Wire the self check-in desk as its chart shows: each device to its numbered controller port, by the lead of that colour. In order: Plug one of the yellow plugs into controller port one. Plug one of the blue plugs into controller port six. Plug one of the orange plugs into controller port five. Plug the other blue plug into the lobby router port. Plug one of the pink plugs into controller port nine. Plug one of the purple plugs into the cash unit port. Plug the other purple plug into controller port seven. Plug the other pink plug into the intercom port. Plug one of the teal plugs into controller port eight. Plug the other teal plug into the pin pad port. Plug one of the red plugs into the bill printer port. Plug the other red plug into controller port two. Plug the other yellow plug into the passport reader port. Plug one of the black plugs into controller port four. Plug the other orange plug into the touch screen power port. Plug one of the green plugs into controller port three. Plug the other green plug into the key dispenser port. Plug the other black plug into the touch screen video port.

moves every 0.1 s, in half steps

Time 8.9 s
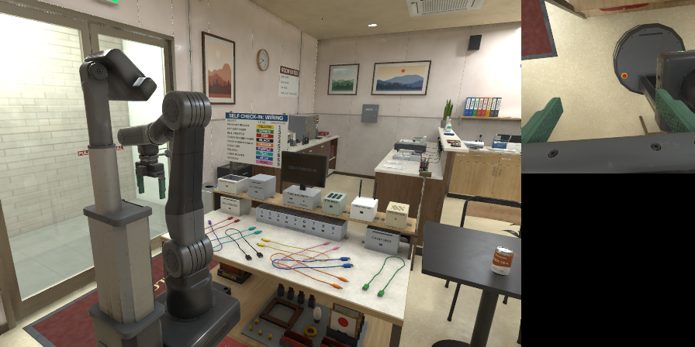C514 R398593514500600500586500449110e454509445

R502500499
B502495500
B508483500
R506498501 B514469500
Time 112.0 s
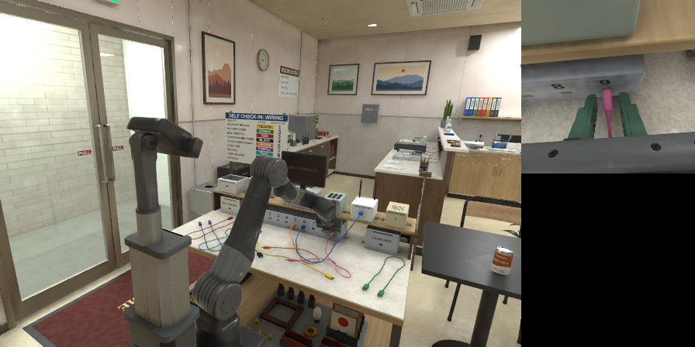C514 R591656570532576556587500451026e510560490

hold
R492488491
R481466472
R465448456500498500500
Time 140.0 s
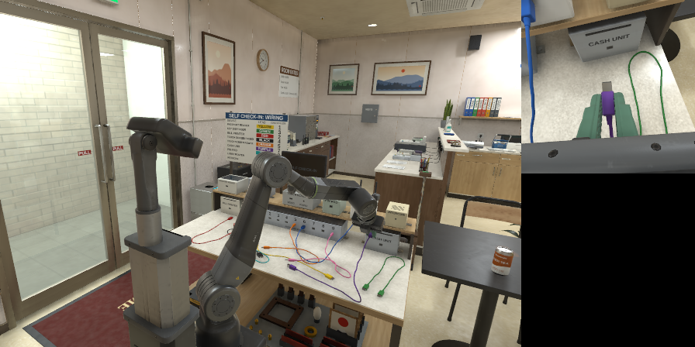C514 R620634521539576552580500440014e514554467

R555576530500480500500
R547568533500484500500
R536556537500490500500
R527548538
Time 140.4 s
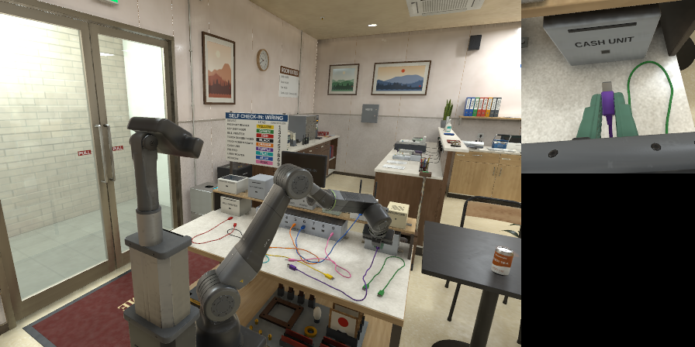C514 R631649529531577556587501450014e530565474

R521538536
R516530530
R507516517
R500504504
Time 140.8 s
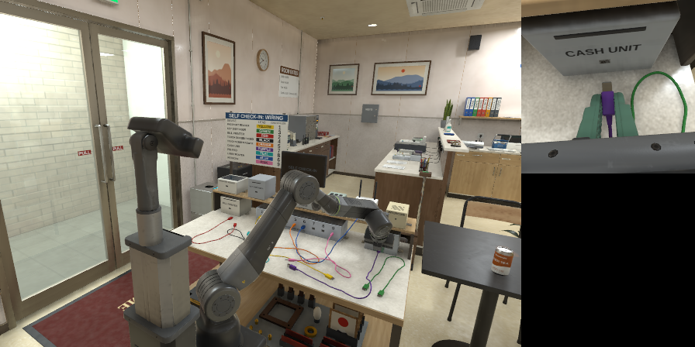C514 R635657535531577556587501450014e536570478

hold
hold
hold
R497498499500498500500
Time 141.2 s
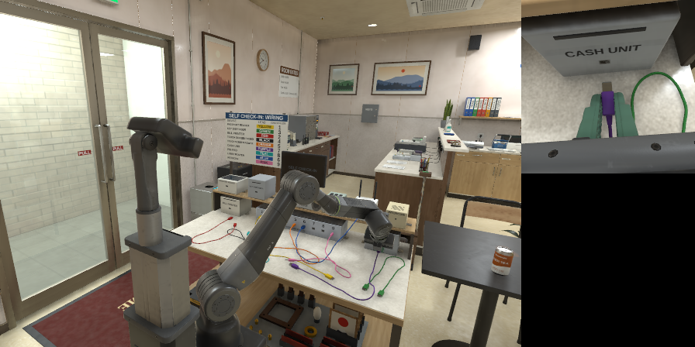C514 R635657535532577556587500450014e536570478

hold
R501496506
R508494518
R510494524
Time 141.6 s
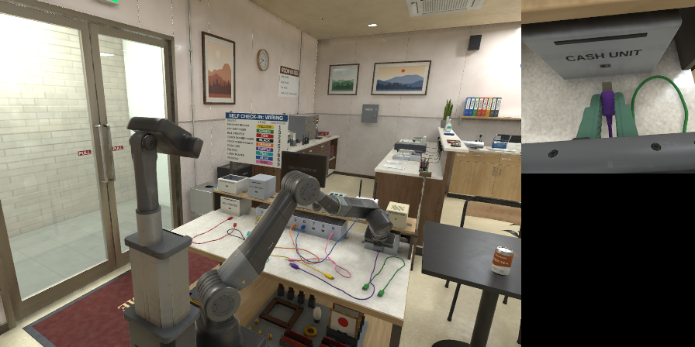C514 R636656537531577556587501451014e536571479

R510496524
R509496523501500497500
R509498520
R509500520
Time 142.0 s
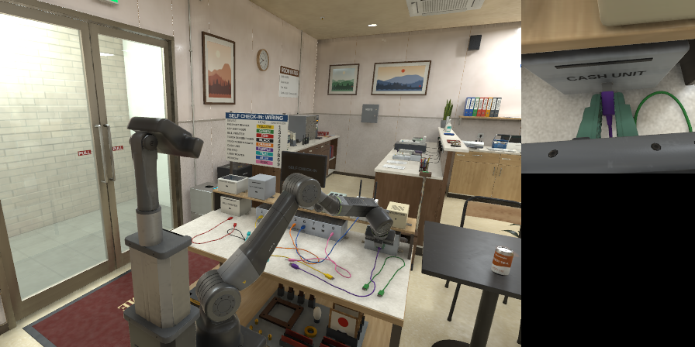C514 R638656542532577556587500451014e538574482

R510502522
R508504518
hold
hold
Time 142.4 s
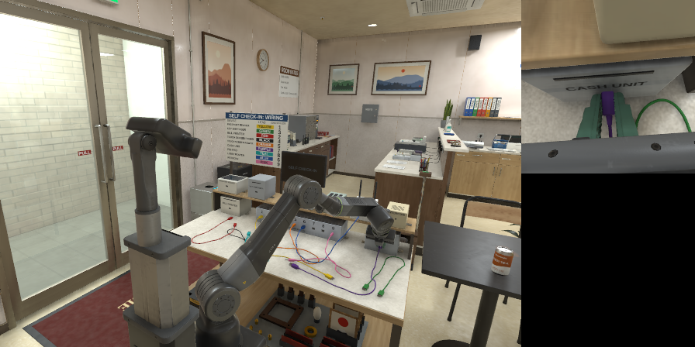C514 R640656544531577556587500451014e539576483

hold
R499500503
R496498498
R495498496
hold
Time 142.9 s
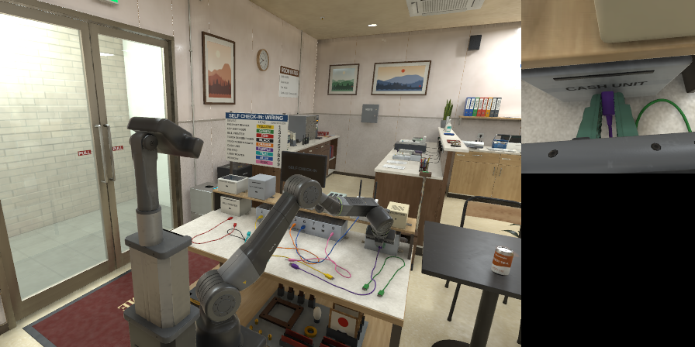C514 R640656544532576556587500451014e539575483

hold
R496498498498500501512
hold
hold
hold
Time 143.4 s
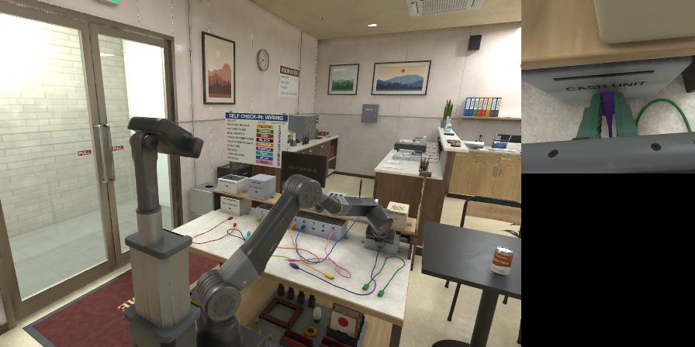C514 R640656544532577556587500451014e539575483

hold
hold
R495492496
R486474480
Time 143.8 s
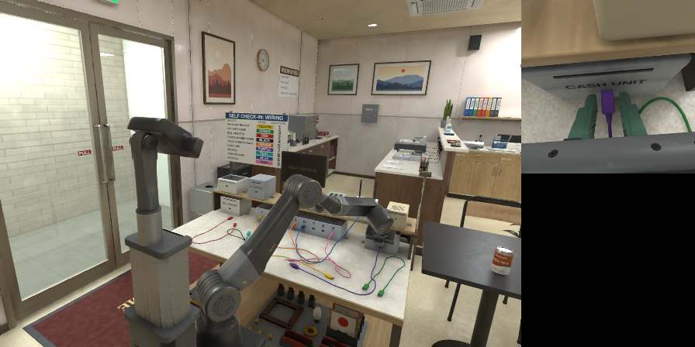C514 R639656543532577556587500451026e539575483

R473456462
R459446450502494499500
R446448448500488500500
R429464454500478500500
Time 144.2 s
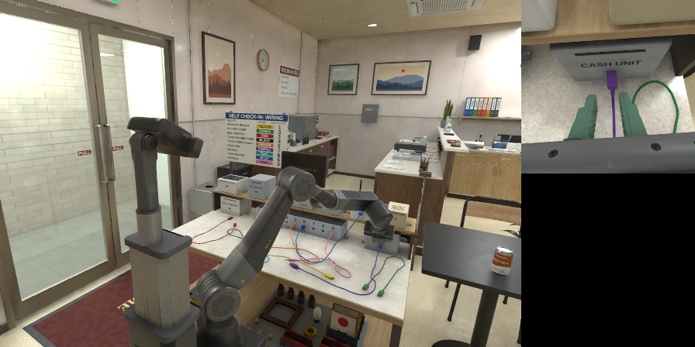C514 R632646534530576557589500454026e531566475

R414484465500470500500
R409498472501464502500
R409506479499462503500
R410510481498462501500
